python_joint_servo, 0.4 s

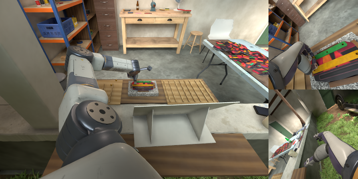R joints -8 33 24 139 -141 58 -92, 495 -313 282, 69 66 -30, 69 -72 -1, 96, tips 15 -12 123, 21 106 124, 4 106 125, -13 107 122, -28 104 102. L joints 54 88 -80 80 51 -50 83, 431 725 51, 1 1 -100, -37 -93 -2, 2, tips 19 -34 107, 18 -56 108, 7 -45 62, -11 -43 55, -22 -42 51. Torso joints 637. Base. Head 62 41. Camera 89 75 618, 35 67 -66, 89 -46 0
right.servo_j([-0.146, 0.576, 0.420, 2.423, -2.467, 1.006, -1.613])
right.gripper.move(0.096)
right.move_thumb(0.015, -0.012, 0.123)
right.move_index(0.021, 0.106, 0.124)
right.move_middle(0.004, 0.106, 0.125)
right.move_ring(-0.013, 0.107, 0.122)
right.move_little(-0.028, 0.104, 0.102)
left.servo_j([0.936, 1.543, -1.401, 1.398, 0.888, -0.875, 1.453])
left.gripper.move(0.002)
left.move_thumb(0.019, -0.034, 0.107)
left.move_index(0.018, -0.056, 0.108)
left.move_middle(0.007, -0.045, 0.062)
left.move_ring(-0.011, -0.043, 0.055)
left.move_little(-0.022, -0.042, 0.051)
torso.move(0.637)
base.move(0.000, 0.000, 0.000)
head.move(1.090, 0.722)

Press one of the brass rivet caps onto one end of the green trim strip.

right.servo_j([-0.140, 0.577, 0.414, 2.422, -2.473, 1.009, -1.610])
left.servo_j([0.922, 1.525, -1.409, 1.374, 0.882, -0.855, 1.465])
left.gripper.move(0.000)
left.move_thumb(0.021, -0.049, 0.099)
left.move_index(0.022, -0.042, 0.099)
left.move_middle(0.007, -0.046, 0.062)
left.move_ring(-0.011, -0.044, 0.055)
left.move_little(-0.022, -0.041, 0.051)
